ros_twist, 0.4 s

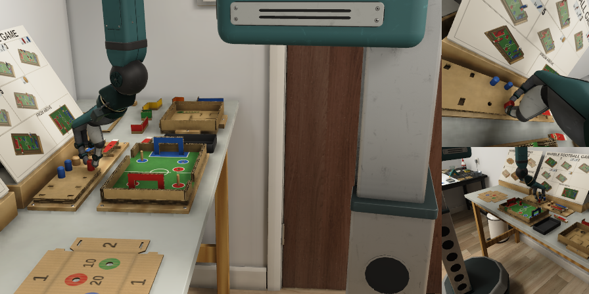R 539 -139 46, 5 -2 -100, 95 -31 6, 3, tips 15 32 124, 17 58 125, 6 44 67. Base. Camera -64 850 463, 27 -90 -33, -96 -28 -2

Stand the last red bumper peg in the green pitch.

twist: {linear: {x: -0.030, y: -0.008, z: 0.082}, angular: {x: 0.00, y: 0.00, z: -0.04}}
gripper: {position: 0.000}
thumb: {thumb_x: 0.000, thumb_y: 0.000, thumb_z: 0.000}
index: {index_x: 0.000, index_y: 0.000, index_z: 0.000}
middle: {middle_x: 0.000, middle_y: 0.000, middle_z: -0.008}
cmd_vel: {linear: {x: 0.000, y: 0.000}, angular: {z: 0.000}}
